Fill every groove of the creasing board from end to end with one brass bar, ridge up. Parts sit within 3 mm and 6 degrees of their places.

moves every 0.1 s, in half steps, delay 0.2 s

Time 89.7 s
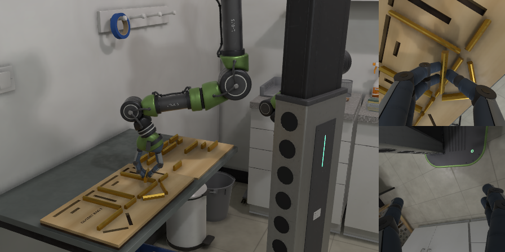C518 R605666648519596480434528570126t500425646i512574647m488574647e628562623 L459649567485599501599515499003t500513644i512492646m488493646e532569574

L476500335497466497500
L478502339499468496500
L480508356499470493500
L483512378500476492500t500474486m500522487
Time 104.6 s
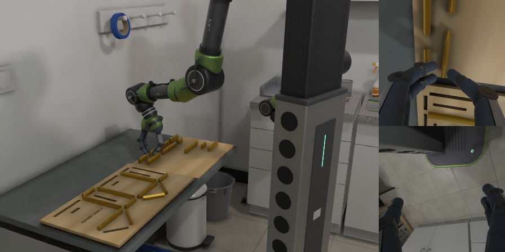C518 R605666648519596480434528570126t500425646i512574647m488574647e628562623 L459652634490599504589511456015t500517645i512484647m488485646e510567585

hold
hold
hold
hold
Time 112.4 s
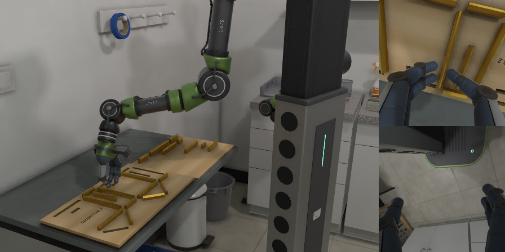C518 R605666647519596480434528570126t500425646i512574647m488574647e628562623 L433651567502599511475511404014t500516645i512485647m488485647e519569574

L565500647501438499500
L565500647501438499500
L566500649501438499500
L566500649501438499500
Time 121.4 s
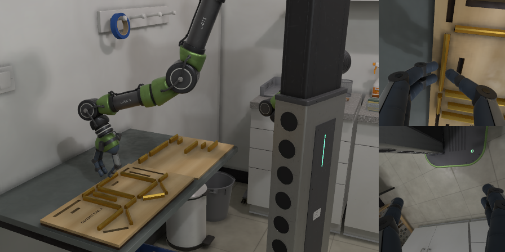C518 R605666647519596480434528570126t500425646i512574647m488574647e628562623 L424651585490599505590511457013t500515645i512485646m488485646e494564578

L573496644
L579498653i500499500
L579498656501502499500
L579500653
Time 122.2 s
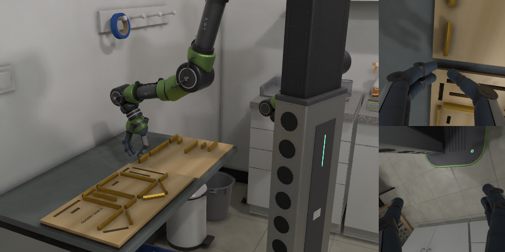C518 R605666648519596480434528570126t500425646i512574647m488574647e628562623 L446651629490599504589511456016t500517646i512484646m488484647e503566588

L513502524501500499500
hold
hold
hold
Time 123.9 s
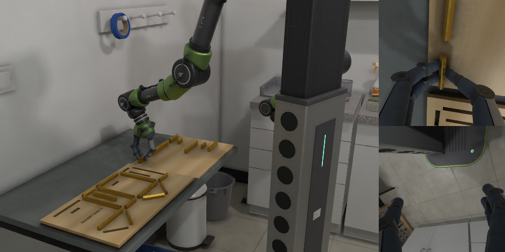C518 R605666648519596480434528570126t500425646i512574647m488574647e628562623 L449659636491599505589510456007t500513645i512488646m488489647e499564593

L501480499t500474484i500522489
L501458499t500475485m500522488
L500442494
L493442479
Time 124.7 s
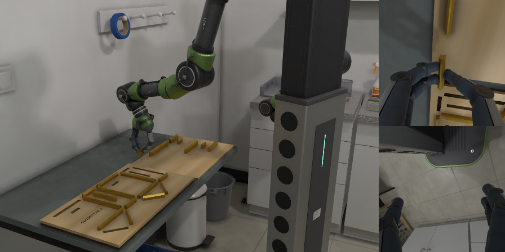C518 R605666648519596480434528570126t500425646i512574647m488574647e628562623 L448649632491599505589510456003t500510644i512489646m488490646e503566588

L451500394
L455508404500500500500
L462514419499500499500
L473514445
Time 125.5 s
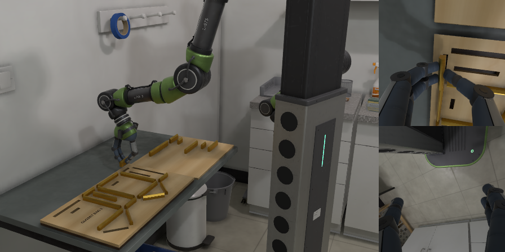C518 R605666648519596480434528570126t500425646i512574647m488574647e628562623 L435651608491599505589510456003t500510644i512489646m488490646e500566583

L501498499
Lt500476486m500523488
hold
L501502499
L504508499501504504500
L504514499503506506500
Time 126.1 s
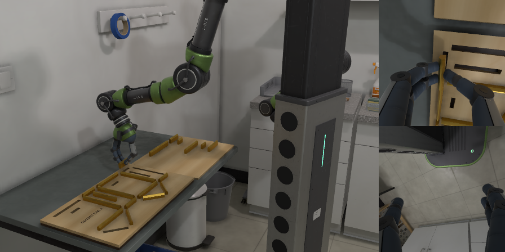C518 R605666648519596480434528570126t500425646i512574647m488574647e628562623 L435652607491599505589510456003t500510644i512489646m488490646e500566583

L507518499
L504520499503504503500
L504520499
L501516499
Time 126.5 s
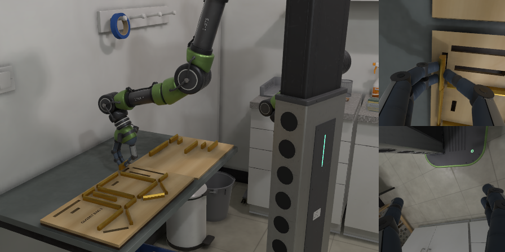C518 R605666648519596480434528570126t500425646i512574647m488574647e628562623 L435655607489599506588513454003t500510644i512489646m488490646e501566582

L501512499
L501508499
hold
hold
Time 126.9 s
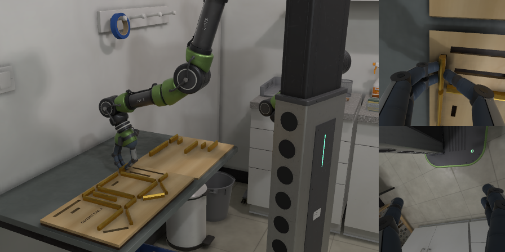C518 R605666648519596480434528570126t500425646i512574647m488574647e628562623 L435657607488599507588513454003t500510644i512489646m488490646e500566583

hold
Lt500482491i500517492m500518491
Lt500494498i500506498m500506498
L503492500t500501500i500499500m500499500
L503486500t500502500i500498500m500498500
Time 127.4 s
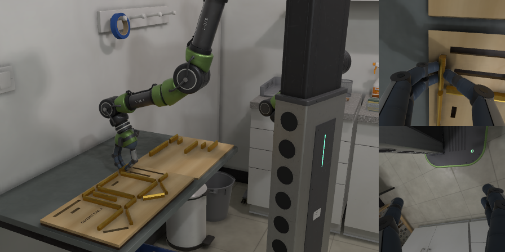C518 R605666648519596480434528570126t500425646i512574647m488574647e628562623 L435658607488599507588513454004t500511644i512489646m488490646e500566583

L503472500i500497500m500498500
L506460506
L513462524t500502500i500499500m500497500
L525472548499500499500t500503501i500499500
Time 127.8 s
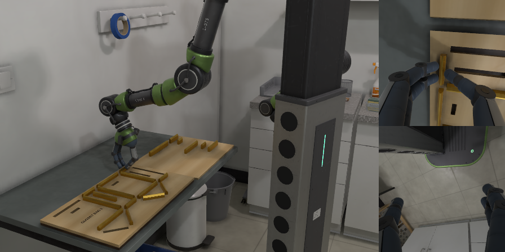C518 R605666648519596480434528570126t500425646i512574647m488574647e628562623 L435654607488599507588514454009t500513644i512486646m488487647e502566582

L541484581t500503501
L554492608499498499500t500503501
L564496626m500499500
L569498634
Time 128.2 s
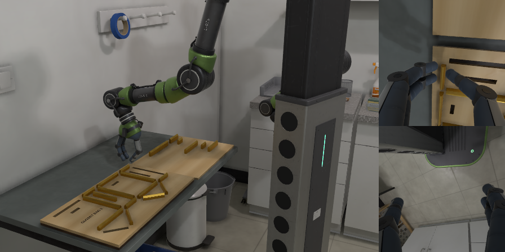C518 R605666648519596480434528570126t500425646i512574647m488574647e628562623 L440651618489599506588513454013t500516645i512485646m488485647e503566584

L571498639500498497500
L571498639
L569500637500498497500
L568500633
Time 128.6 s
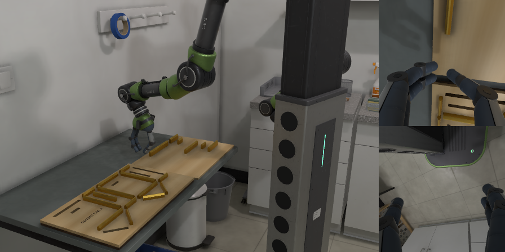C518 R605666648519596480434528570126t500425646i512574647m488574647e628562623 L451651640489599505588512455015t500517645i512485646m488484647e503565592

L561504617500498497500
L551506599
L537506568501498499500
L524504541
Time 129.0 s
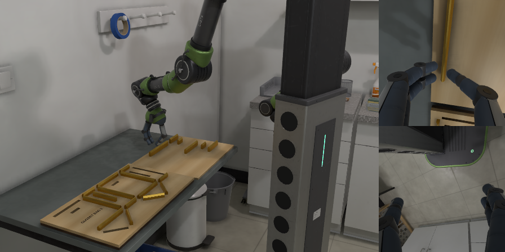C518 R605666648519596480434528570126t500425646i512574647m488574647e628562623 L461651660490599504589511455015t500517645i512485646m488484647e500561603

L513502518
hold
L501500501
hold
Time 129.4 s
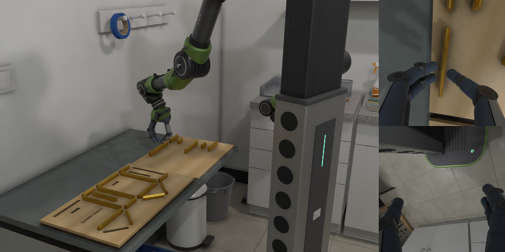C518 R605666648519596480434528570126t500425646i512574647m488574647e628562623 L464652665490599504589511456015t500517645i512485646m488484647e500560607

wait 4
L500498497
hold
hold
L500510497
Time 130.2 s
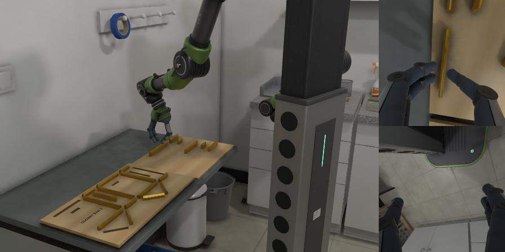C518 R605666648519596480434528570126t500425646i512574647m488574647e628562623 L464652666490599505589511456015t500517645i512485646m488484647e499560607

L501522496
L500532497
L500532497i500499500
L500526497t500496499i500503500m500504499
L501520499t500497500i500502500m500503500
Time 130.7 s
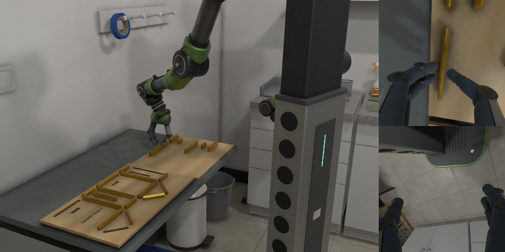C518 R605666648519596480434528570126t500425646i512574647m488574647e628562623 L464656665490599504589511456015t500517645i512485646m488484647e498558609

L501512499t500496500i500504500m500505500
Lt500497501i500504501
Lt500501500m500505500
Li500502500m500501500
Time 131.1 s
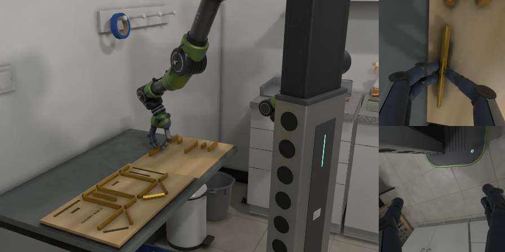C518 R605666648519596480434528570126t500425646i512574647m488574647e628562623 L464659665490599504589511456009t500514645i512487646m488488646e497557611

Lt500489495i500508496m500508496
L501498499t500477489i500516492m500516492
L501490499t500471483i500521488m500522488
L501478499t500473484i500521489
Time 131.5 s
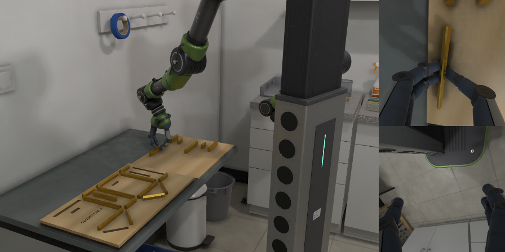C518 R605666648519596480434528570126t500425646i512574647m488574647e628562623 L464659665490599504589511456004t500512644i512490646m488490646e497557611

L501458499t500474485
L500440494500502500500
L500440483500512500500
L499454465500524500500
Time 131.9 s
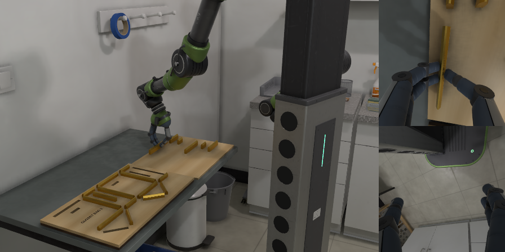C518 R605666648519596480434528570126t500425646i512574647m488574647e628562623 L464654665490599505589511456003t500511644i512490646m488490646e499559607

L499474445500540500500
L496486428500552500500
L496494417500562500500
L494496409501566501500
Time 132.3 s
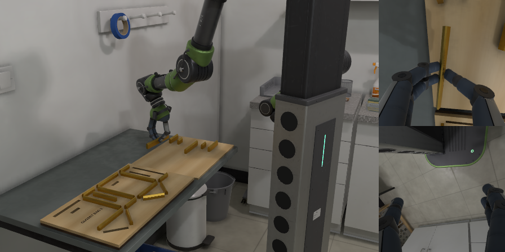C518 R605666648519596480434528570126t500425646i512574647m488574647e628562623 L463649658492599507579511440003t500511644i512490646m488490646e503563600

L494498407499568501500
L494498407499568501500
L493498408497568500500
L494498409497568500500
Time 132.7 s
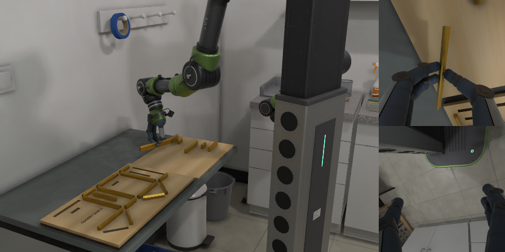C518 R605666648519596480434528570126t500425646i512574647m488574647e628562623 L462649644494599510552511415003t500511644i512490646m488490646e509566590

L494498409497568500500
L496498408499568501500
L494498407499568501500
L494498407499568501500
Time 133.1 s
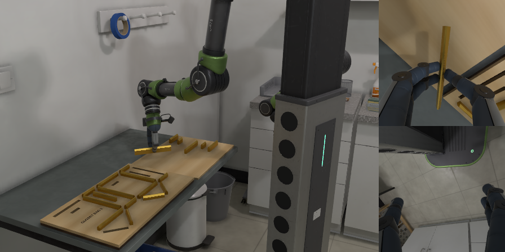C518 R605666648519596480434528570126t500425646i512574647m488574647e628562623 L461649629498599511517511402003t500511644i512490646m488490646e516568581

L494498409499568501500
L494500412499566501500
L496506422500560500500
L497512435500550500500
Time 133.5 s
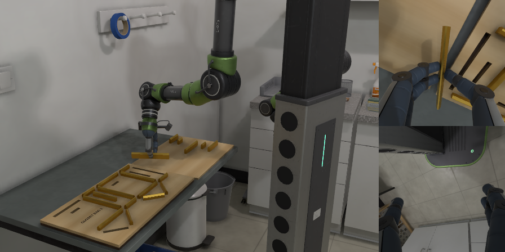C518 R605666648519596480434528570126t500425646i512574647m488574647e628562623 L460649615502599511480511403003t500511644i512490646m488490646e525569572

L499514453499536501500
L500512472499522501500
hold
L500502494
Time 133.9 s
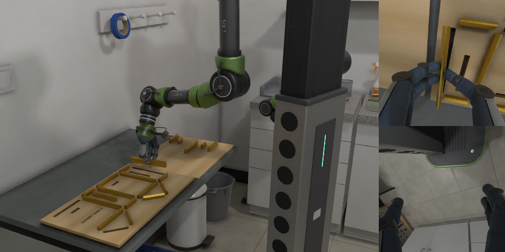C518 R605666648519596480434528570126t500425646i512574647m488574647e628562623 L459651606505599510458511410003t500511644i512490646m488490646e531569568

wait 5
L501498501
hold
hold
hold
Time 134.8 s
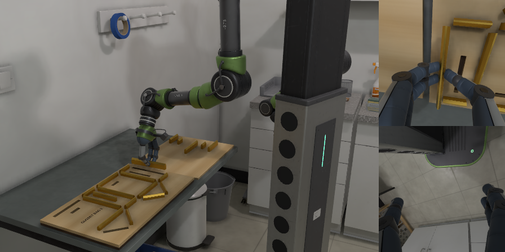C518 R605666648519596480434528570126t500425646i512574647m488574647e628562623 L459652605505599509456510411003t500511644i512490646m488490646e531569568

L500504500503500500500
L500510500
L500518500503500500500
L501520499503500500500
L501520499
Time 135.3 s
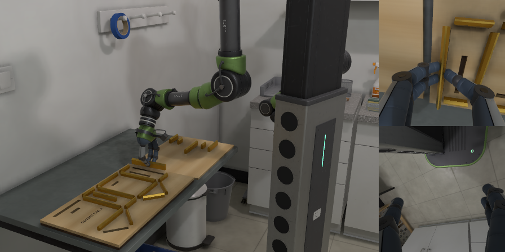C518 R605666648519596480434528570126t500425646i512574647m488574647e628562623 L459653606505599510456511411003t500511644i512490646m488490646e531569568

L501518499
L501514499
L500510500
hold
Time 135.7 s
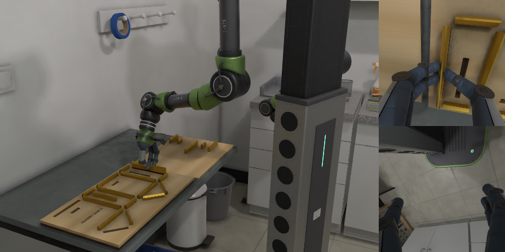C518 R605666648519596480434528570126t500425646i512574647m488574647e628562623 L459656606505599511456512411003t500511644i512490646m488490646e530569569

L501502499t500475486m500523488
hold
hold
Lt500481490i500517492m500518491
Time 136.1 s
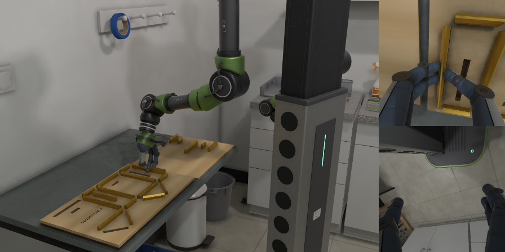C518 R605666648519596480434528570126t500425646i512574647m488574647e628562623 L459658606505599511456512411003t500511644i512490646m488490646e530569569

Lt500493497i500506498m500506498
L500492500t500501500i500499500m500499500
L500484500499500499500t500502500i500498500m500498500
L501470501t500502500i500497500m500497500
L506462503499496499500i500497500m500497500
L518464516500488500500t500502501i500497500m500497500
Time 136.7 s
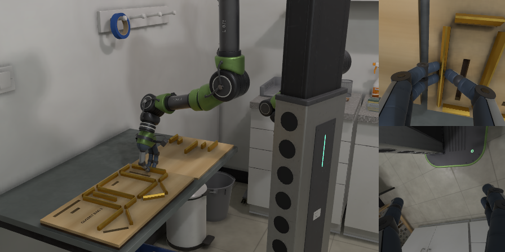C518 R605666648519596480434528570126t500425646i512574647m488574647e628562623 L459656606505599511456512411007t500513644i512488646m488489646e530569569

L535474533500476500500t500502501i500497500m500497500
L558484558500460500500t500502501
L575492578500448500500t500502500
L588496591500438500500
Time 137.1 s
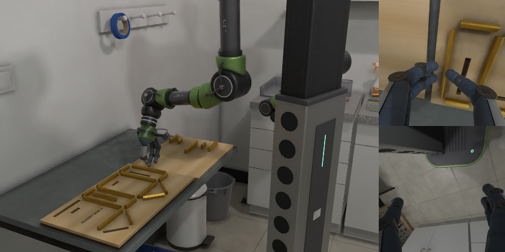C518 R605666648519596480434528570126t500425646i512574647m488574647e628562623 L462651609504599511464512408013t500515645i512485646m488485646e530569567

L595498595499434499500t500501500
L599500596499432499500
L599500596500432497500
L599500596504432499500
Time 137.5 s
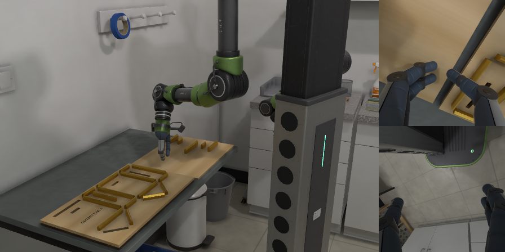C518 R605666648519596480434528570126t500425646i512574647m488574647e628562623 L476651623500599512496512401015t500517645i512484646m488484646e526569569

L599498596506432500500
L600498598503432497500
L599498599499430496500
L599500599497430494500
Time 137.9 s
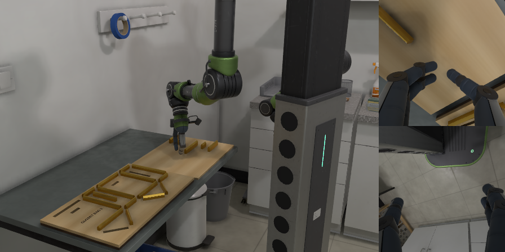C518 R605666648519596480434528570126t500425646i512574647m488574647e628562623 L491651639494599512533513406015t500517645i512484646m488484646e523569575

L597500601497430494500
L597500598499432496500
L595500595501434496500
L585504585501440496500
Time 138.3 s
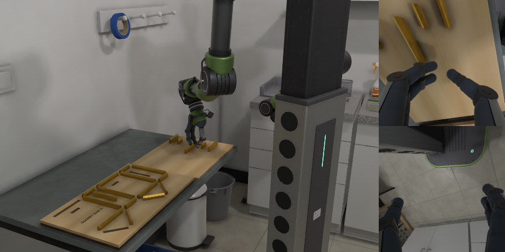C518 R605666648519596480434528570126t500425646i512574647m488574647e628562623 L506651655492599508565511425015t500517645i512484646m488484646e521568585

L572506572503450497500
L551508551501464499500
L531506531501476499500
hold
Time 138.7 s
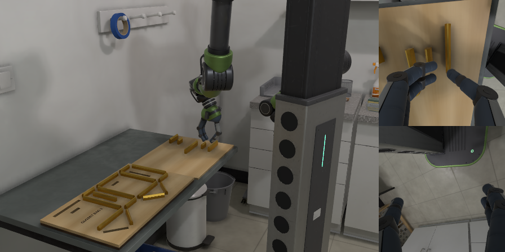C518 R605666648519596480434528570126t500425646i512574647m488574647e628562623 L520651668490599505586511449015t500517645i512484646m488484646e521567594

hold
hold
hold
hold
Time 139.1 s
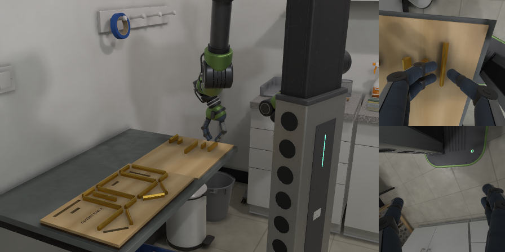C518 R605666648519596480434528570126t500425646i512574647m488574647e628562623 L522652671490599504589511456015t500517645i512484646m488484646e521566595

hold
L501510499
L500522497
L500530497
L499534499
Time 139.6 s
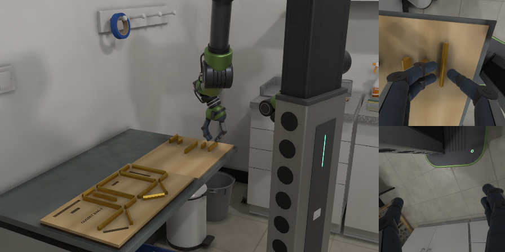C518 R605666648519596480434528570126t500425646i512574647m488574647e628562623 L522654671491599504589510456015t500517645i512484646m488484646e521566596

L499528499t500495498i500504499m500504499
L500522500t500497500i500503500m500503500
Lt500497501i500504501m500504501
Lt500503501i500503501m500503501
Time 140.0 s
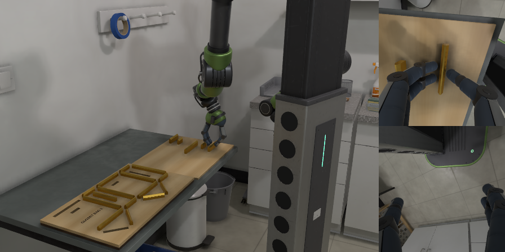C518 R605666648519596480434528570126t500425646i512574647m488574647e628562623 L522658671491599504589510456010t500514644i512486646m488486646e521566598

Li500505500m500505500
Li500506500m500506500
Li500506500m500506500
L500498497i500506500m500506500
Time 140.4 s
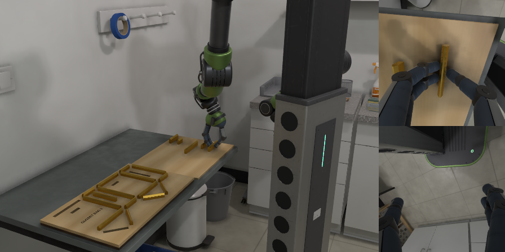C518 R605666648519596480434528570126t500425646i512574647m488574647e628562623 L522659671491599505589511456009t500517645i512490647m488490647e521566599

L500492497t500489496i500508496m500508496
L500482497t500477489i500515491m500515491
L500460497t500470483i500520487m500520487
L496442493500504500500t500472484i500520488
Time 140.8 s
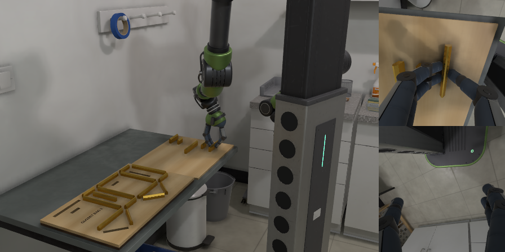C518 R605666648519596480434528570126t500425646i512574647m488574647e628562623 L522658671491599505589510456004t500516645i512494646m488494646e521566598

L482442479500512500500t500473485i500521488m500521488
L462456459500524500500t500474486
L436474433500540500500
L415488415500552500500
